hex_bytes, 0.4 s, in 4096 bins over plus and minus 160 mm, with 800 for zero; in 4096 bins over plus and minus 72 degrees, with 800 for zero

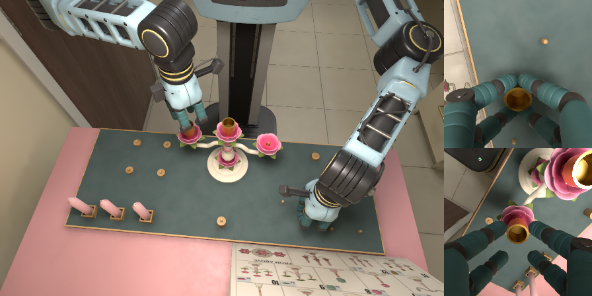R -81 478 341, 0 100 0, 50 0 -86, 22, tips 19 -19 131, 19 19 131, -19 19 131, -19 -19 131. L 200 621 170, 0 100 0, 17 0 98, 0, tips 19 8 130, 19 -8 130, -19 -7 130, -19 7 130. Base. Camera 696, -1 87 48, 100 1 0

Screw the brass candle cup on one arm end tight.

7F580287B800800800CD080080080080080080080080080080080080083B8637998087F77C7FFF8098248058007CF8108007D580A80083C80F800800800
